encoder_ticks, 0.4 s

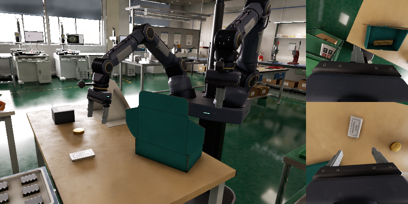R joints -3 55 -14 61 -12 55 7, 651 -271 956, 14 -4 -99, -13 -99 2, 92. L joints -24 31 -25 86 -8 66 6, 507 206 1076, 0 -1 -100, 1 -100 1, 0. Torso joints 579. Base. Camera 1269 408 1290, -81 -52 -28, -55 84 4
2016,2674,1885,2737,1913,2677,2132,92,1775,2401,1762,3028,1960,2798,2114,0,579,0,0,2048

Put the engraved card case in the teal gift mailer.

2025,2823,1848,2509,1954,2744,2313,92,1775,2401,1762,3029,1960,2798,2114,0,579,0,0,2048
